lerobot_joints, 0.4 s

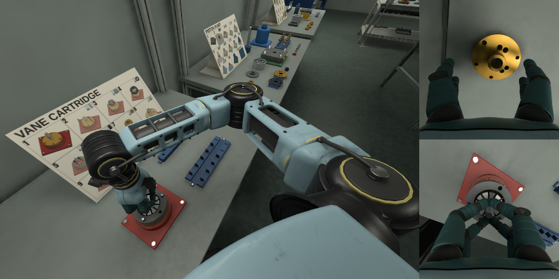R joints 80 19 -86 112 -99 94 -53, 356 5 113, 0 0 -100, 81 -59 0, 0, tips 18 -7 130, 19 7 131, -19 5 130, -19 -6 130. L joints 89 108 -106 108 -95 74 -46, 305 535 47, 0 0 -100, 70 -72 0, 112, tips 18 66 131, 19 -66 132, -19 -66 132, -19 66 131. Torso joints 674. Base. Camera 116 -43 570, 53 -38 -76, -58 -81 0
{"right_j1.pos": 80.1, "right_j2.pos": 19.4, "right_j3.pos": -86.2, "right_j4.pos": 111.7, "right_j5.pos": -98.7, "right_j6.pos": 94.0, "right_j7.pos": -52.5, "right_grip.pos": 0, "right_thumb_x.pos": 18.4, "right_thumb_y.pos": -6.8, "right_thumb_z.pos": 130.4, "right_index_x.pos": 18.6, "right_index_y.pos": 7.3, "right_index_z.pos": 130.8, "right_middle_x.pos": -18.6, "right_middle_y.pos": 5.5, "right_middle_z.pos": 130.2, "right_ring_x.pos": -18.6, "right_ring_y.pos": -5.9, "right_ring_z.pos": 130.1, "left_j1.pos": 88.7, "left_j2.pos": 108.1, "left_j3.pos": -105.5, "left_j4.pos": 107.5, "left_j5.pos": -94.8, "left_j6.pos": 73.5, "left_j7.pos": -45.8, "left_grip.pos": 100, "left_thumb_x.pos": 18.5, "left_thumb_y.pos": 65.6, "left_thumb_z.pos": 131.4, "left_index_x.pos": 18.6, "left_index_y.pos": -66.5, "left_index_z.pos": 131.7, "left_middle_x.pos": -18.6, "left_middle_y.pos": -66.1, "left_middle_z.pos": 131.5, "left_ring_x.pos": -18.6, "left_ring_y.pos": 66.4, "left_ring_z.pos": 131.3, "t1.pos": 673.6, "forward.pos": 0.0, "left.pos": 0.0, "turn_left.pos": 0.0}

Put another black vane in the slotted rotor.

{"right_j1.pos": 79.6, "right_j2.pos": 19.4, "right_j3.pos": -86.8, "right_j4.pos": 111.7, "right_j5.pos": -99.4, "right_j6.pos": 93.5, "right_j7.pos": -52.5, "right_grip.pos": 0, "right_thumb_x.pos": 18.4, "right_thumb_y.pos": 1.0, "right_thumb_z.pos": 126.7, "right_index_x.pos": 18.6, "right_index_y.pos": -6.6, "right_index_z.pos": 123.9, "right_middle_x.pos": -18.6, "right_middle_y.pos": -5.3, "right_middle_z.pos": 124.7, "right_ring_x.pos": -18.6, "right_ring_y.pos": 5.1, "right_ring_z.pos": 124.5, "left_j1.pos": 88.7, "left_j2.pos": 108.1, "left_j3.pos": -105.5, "left_j4.pos": 107.5, "left_j5.pos": -94.8, "left_j6.pos": 73.5, "left_j7.pos": -45.8, "left_grip.pos": 100, "left_thumb_x.pos": 18.5, "left_thumb_y.pos": 65.7, "left_thumb_z.pos": 131.3, "left_index_x.pos": 18.6, "left_index_y.pos": -67.0, "left_index_z.pos": 131.5, "left_middle_x.pos": -18.6, "left_middle_y.pos": -66.0, "left_middle_z.pos": 131.6, "left_ring_x.pos": -18.6, "left_ring_y.pos": 66.3, "left_ring_z.pos": 131.3, "t1.pos": 673.6, "forward.pos": 0.0, "left.pos": 0.0, "turn_left.pos": 0.0}
